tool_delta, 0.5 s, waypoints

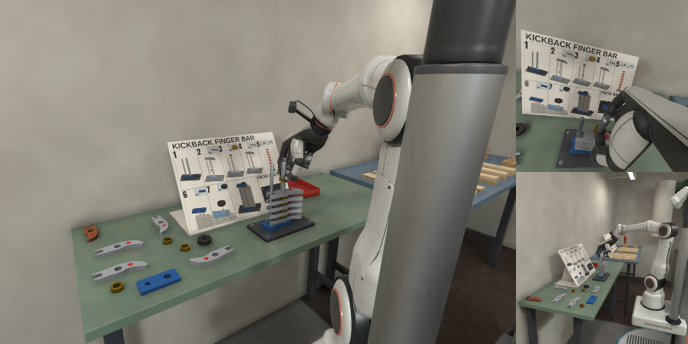R 87 288 837, -28 95 -16, -25 9 97, 9, tips 24 45 155, 25 86 156, 9 64 89, -14 61 79, -31 60 72. Base. Camera 451, 1 30 95, 100 -2 0

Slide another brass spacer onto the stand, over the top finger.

R488504536499500500491t501517493i502486493m500500500r499500500l501500500 B500500500
